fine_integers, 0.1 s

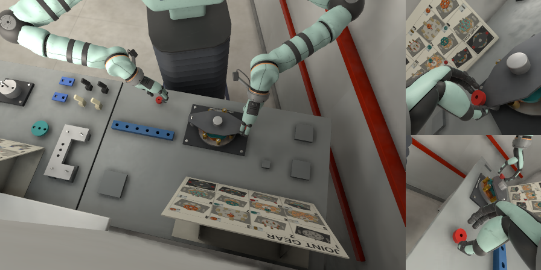R 337 -152 40, 0 0 -100, 50 86 1, 36, tips 13 15 104, 20 64 106, 5 63 105. L 511 130 82, 0 -4 -100, -94 34 -1, 34, tips 12 -16 104, 20 -63 105, 6 -63 105. Base. Camera 851 -31 924, -36 2 -93, 14 99 -3
33668,-15224,4035,8190,30303,80,3568,1276,1519,10433,1971,6350,10570,512,6344,10550,51051,12985,8163,17894,-25486,479,3447,1238,-1596,10434,2022,-6326,10529,562,-6280,10487,0,0,0

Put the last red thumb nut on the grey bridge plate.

33540,-15169,3616,8138,30326,59,3560,1280,1492,10473,1972,6332,10568,514,6325,10504,51051,13001,8154,17891,-25484,481,3440,1253,-1568,10435,2019,-6333,10526,558,-6250,10480,-4,-2,-3
